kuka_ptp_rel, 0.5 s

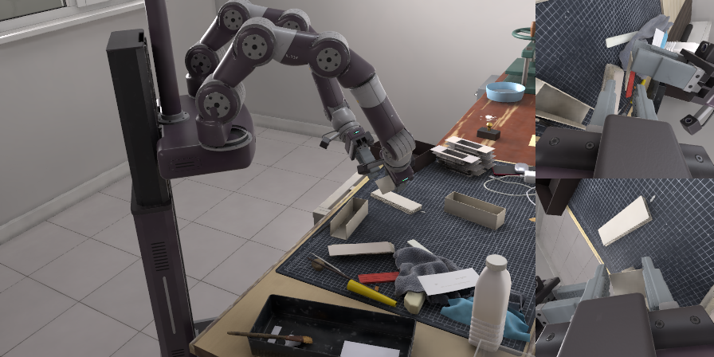R joints 17 37 53 61 65 46 -78, 514 -172 152, 25 61 -75, 20 -79 -57, 44. L joints -21 41 49 71 112 46 -85, 468 -124 161, 21 -79 -58, -12 -61 79, 25. Torso joints 782. Camera -41 -1444 858, 14 88 -45, 98 -19 -7

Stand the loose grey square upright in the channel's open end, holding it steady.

R: PTP_REL {A1 -0.10, A2 -0.05, A3 0.05, A4 0.06, A5 0.09, A6 -0.02, A7 0.02}
R: GRIP(38.4)
L: PTP_REL {A1 -3.00, A2 5.78, A3 -2.25, A4 -5.31, A5 0.94, A6 -0.79, A7 2.47}
L: GRIP(11.6)
